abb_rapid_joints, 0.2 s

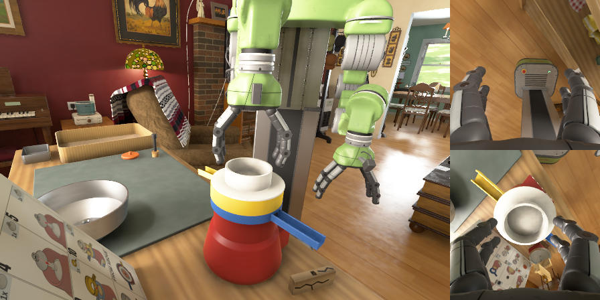R joints -5 15 92 11 106 164 16, 561 -152 240, 0 0 -100, -9 100 0, 93, tips 19 -54 147, 18 55 147, -18 55 147, -18 -54 147. L joints -15 -45 80 81 112 157 -143, 368 123 73, 0 0 -100, 0 -100 0, 126, tips 18 74 147, 18 -74 147, -18 -74 147, -18 74 147. Torso joints 633. Base. Camera 970 -150 395, -93 -11 -34, -13 99 4
T_ROB_R: MoveAbsJ [-5.4,15.2,91.7,11.3,105.8,164.0,16.0], vmax, fine, tool0;
T_ROB_R: g_MoveTo 92.5;
T_ROB_R: Set_thumb [18.9,-53.6,147.0];
T_ROB_R: Set_index [18.4,54.9,147.0];
T_ROB_R: Set_middle [-18.4,54.9,146.9];
T_ROB_R: Set_ring [-18.4,-54.4,146.7];
T_ROB_L: MoveAbsJ [-14.6,-45.4,80.2,81.2,112.5,156.6,-143.0], vmax, fine, tool0;
T_ROB_L: g_MoveTo 126.1;
T_ROB_L: Set_thumb [18.4,74.0,146.6];
T_ROB_L: Set_index [18.4,-74.1,146.5];
T_ROB_L: Set_middle [-18.4,-74.1,146.5];
T_ROB_L: Set_ring [-18.4,74.1,146.5];
Set_torso [633.0];
Set_base [0.0,0.0,0.0];

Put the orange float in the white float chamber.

T_ROB_R: MoveAbsJ [-5.4,19.0,94.2,5.2,104.8,165.1,15.0], vmax, fine, tool0;
T_ROB_R: g_MoveTo 71.2;
T_ROB_R: Set_thumb [18.9,-42.3,146.9];
T_ROB_R: Set_index [18.4,43.6,147.0];
T_ROB_R: Set_middle [-18.4,43.6,146.9];
T_ROB_R: Set_ring [-18.4,-42.2,146.7];
T_ROB_L: MoveAbsJ [-14.6,-45.4,80.3,81.1,112.5,156.6,-143.0], vmax, fine, tool0;
